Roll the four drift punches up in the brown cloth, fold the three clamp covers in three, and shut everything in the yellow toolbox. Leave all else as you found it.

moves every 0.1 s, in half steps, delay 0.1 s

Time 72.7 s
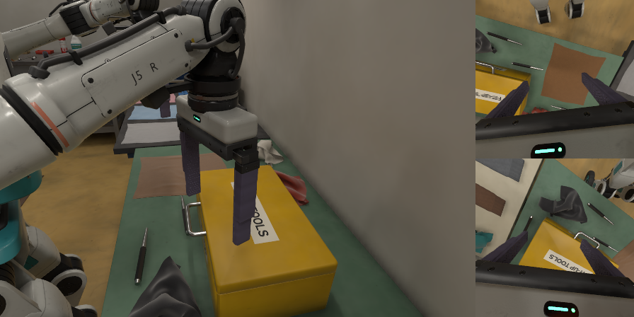C528 R495572335500600500440500580128e443530286 L445562433500600500439500580128e384508475

hold
B502500495
B508500483
B515500467
R502502498 B522499453
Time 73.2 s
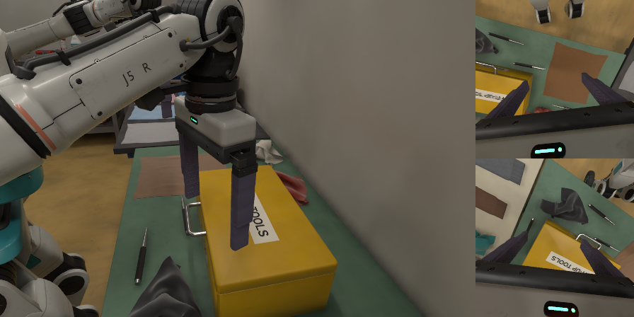C528 R494572331500600500442500582128e442530285 L448562430500600500442500582128e387508475

L502502498 B527498442
R500500498 B530498435
L500500498 B531498433
B529499436
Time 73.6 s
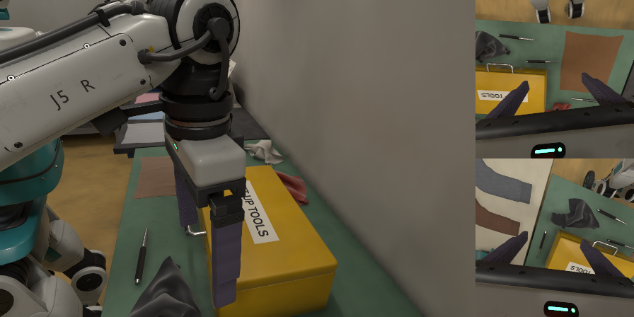C528 R492572310500600500459500591128e433531276 L466562417500600500458500591128e411508472

B526499443
R498500500 B521499454
B515499468
R500500500 B507499484
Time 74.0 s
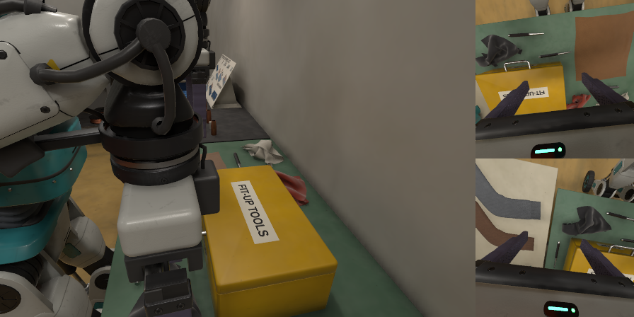C528 R487572293500600500474500597128e422531268 L478562403500600500474500597128e436508465

R501498504 L500500502
hold
R500500500 L500500502
hold
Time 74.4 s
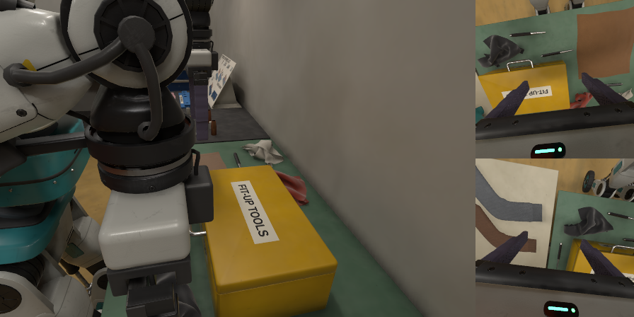C528 R487572292500600500475500597128e421530267 L479562401500600500475500597128e439508464

hold
hold
R502500502500500500485 L500500500500498500496
R513508508 L496500499500494500500
R524516514502500500460 L492500499500486500487
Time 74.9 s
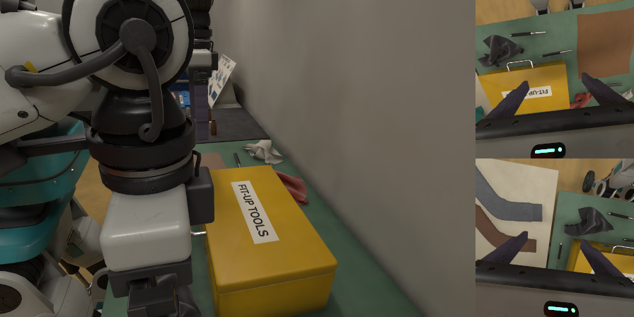C528 R487572292500600500475500597128e421530267 L479562401500600500475500597128e439508464

R537524522504498501460 L490502500500478498500
R548534528506498501460e534478515 L488502500500472498490
R552542532506500501460e543482521 L486504500500466498500
R552550532506498501462e545486523 L484506498500464498491
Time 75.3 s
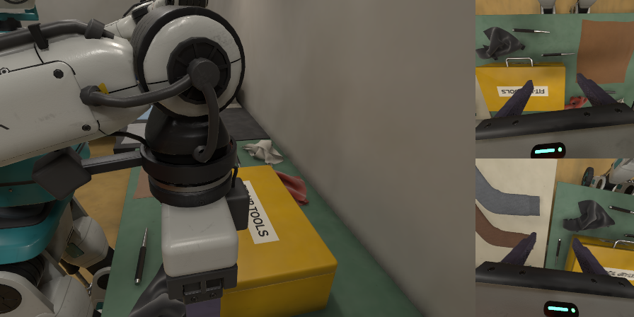C528 R495577297499600503475497597080e427525270 L477563401501600500460500592105e439507465

R548554532e537496520 L482508497500464498500
R540558528504500499495e532506517 L484508500498464498491
R531562523504500499500e524506514 L486510500498466498500
R525564522504500499497 L486514500500466500491
